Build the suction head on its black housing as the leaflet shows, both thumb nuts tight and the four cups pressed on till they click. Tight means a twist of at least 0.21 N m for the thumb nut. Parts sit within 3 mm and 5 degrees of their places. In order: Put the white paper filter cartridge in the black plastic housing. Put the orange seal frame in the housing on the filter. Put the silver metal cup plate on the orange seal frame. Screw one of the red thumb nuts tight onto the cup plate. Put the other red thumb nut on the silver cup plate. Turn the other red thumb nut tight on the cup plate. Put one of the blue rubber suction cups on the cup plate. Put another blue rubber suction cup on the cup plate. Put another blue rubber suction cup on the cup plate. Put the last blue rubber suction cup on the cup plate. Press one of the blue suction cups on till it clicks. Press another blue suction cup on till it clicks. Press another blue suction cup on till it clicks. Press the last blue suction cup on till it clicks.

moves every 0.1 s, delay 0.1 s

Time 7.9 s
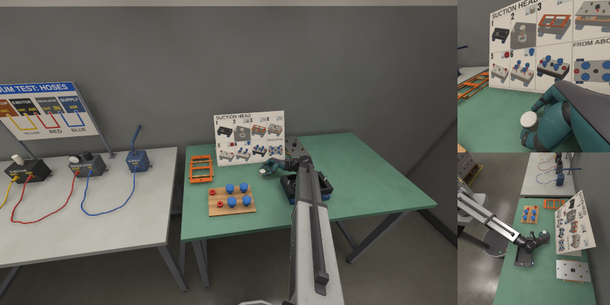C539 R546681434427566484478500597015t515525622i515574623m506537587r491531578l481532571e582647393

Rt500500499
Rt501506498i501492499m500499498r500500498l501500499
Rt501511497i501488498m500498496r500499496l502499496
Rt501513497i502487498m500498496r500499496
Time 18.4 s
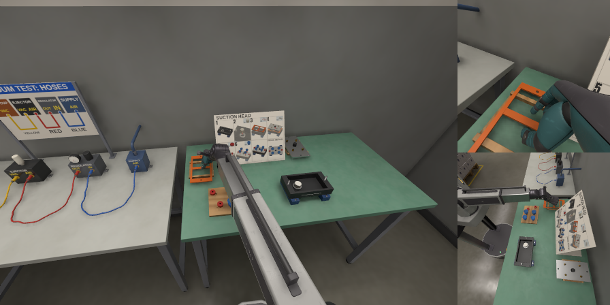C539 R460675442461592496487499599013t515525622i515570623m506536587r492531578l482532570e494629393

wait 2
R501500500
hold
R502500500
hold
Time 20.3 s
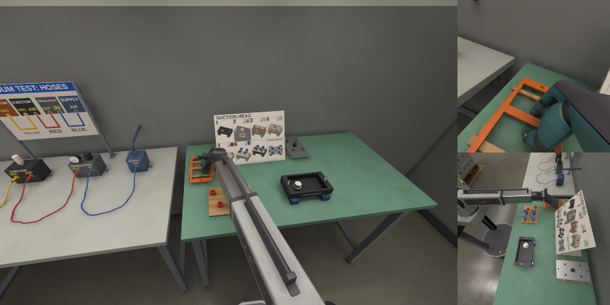C539 R457682444462592496488499599007t515528622i516564622m506536587r492531578l482532570e491635395

Rt500504500i500496499
Rt500504500i501495499
Rt500502499i500501500m500500499l501500500
Rt501507497i500499500m500498496r500499496l501500497
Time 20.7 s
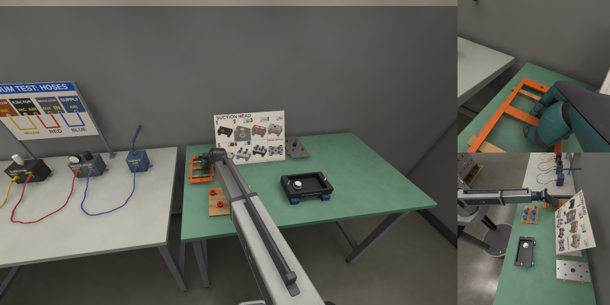C539 R457682444462592496488499599001t515533623i516562622m506536587r492531578l482532570e491635395

Rl502499496
R501499501t500504498i500496499m500498496r500499496
R501497501i501494499m500498496r500499496l501499496
R501494501t500504499m500498496r500499496l501499496
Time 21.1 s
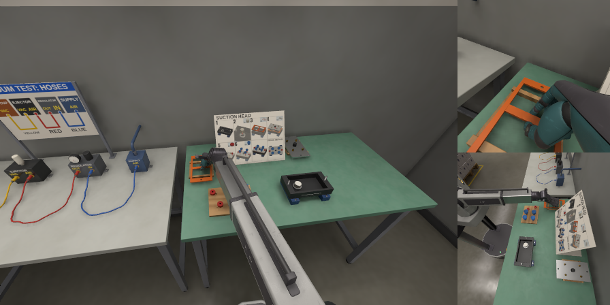C539 R457682444462592496488499599000t515536621i516563622m506534583r492530574l483531566e491635395

R501493500m500499496r500499496
R501493500t500506499m500499496r500499496l501500497
R501493500
R501495500t501507499i501494499m500500497r500500497
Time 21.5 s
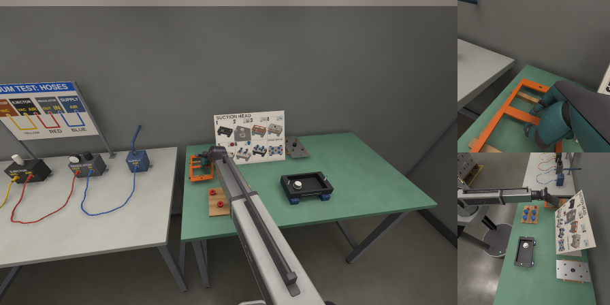C539 R457679444462592496488499599000t515536622i516563622m506532578r492529570l483530562e491633395

hold
hold
Ri500494499m500500498r499500497
R501498500
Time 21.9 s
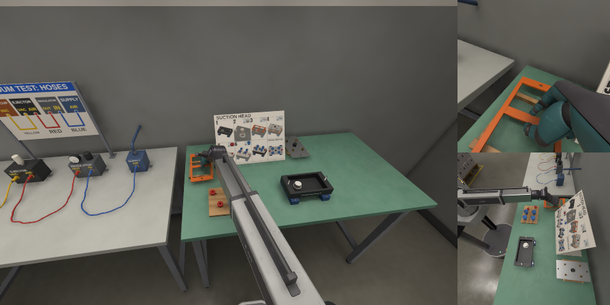C539 R457678444462592496488499599000t515535622i516562622m506533575r492529569l483530561e491632395

R502492497i500496499m500501500r499501498
R503485492t501506498m500501502r500501500l500501502
R505480482500501500500t501505498i500497499m500500503
R507478472t501504498m500500503r500500501l500501503
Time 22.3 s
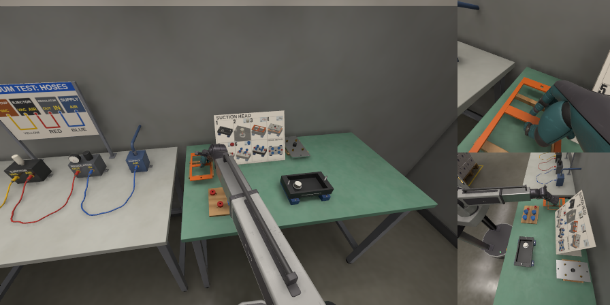C539 R458675443462592496488499599000t515536622i516563622m506533575r492529568l483531560e491629393

R511477464500501500500t501503499r500500501l501500503
R516477463500503500500m500501502r500500501
R527480467499506500500r500500501l501500502
R537483473499510500500i500497500m500500502l500500502
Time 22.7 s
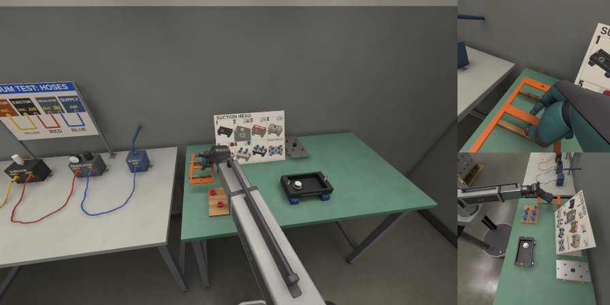C539 R463664427462592499492498600000t515535622i516563622m507534579r492530571l483531563e495621378

R544488481499513500500
R547491486500515500500
R549494491500516500500
R550495494499517500500r499500500
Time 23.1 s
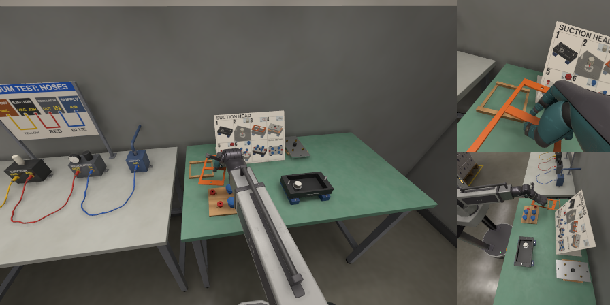C539 R482659419462592506512499599000t515536622i516564622m507534580r492530572l482531564e506617365

R551497497499517500500l501501501
R551498498500518499500
R551498499500518499500
R551498499499518499500
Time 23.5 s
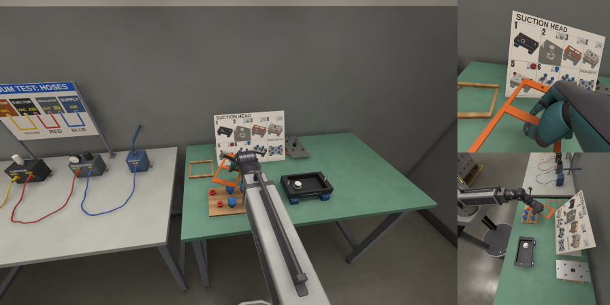C539 R503658417464592515537499593000t515536622i516563622m507534580r491530572l482531565e517615358

R551499500499517500500
R550499500500517500500
R550499499500518499500
R550499498500518499500
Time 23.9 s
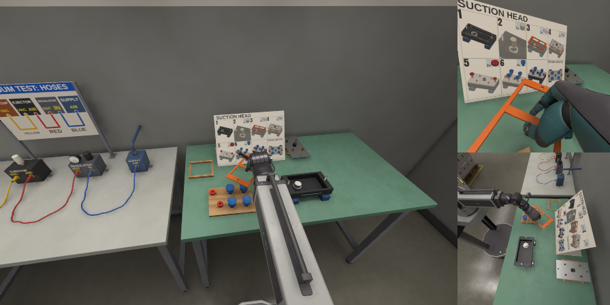C539 R521657417467592522556500583000t515536622i516563622m507534580r491530572l482531565e527615356

R551499498500518499500
R551499498500517499500
R550499496499517499500
R550499495499518500500
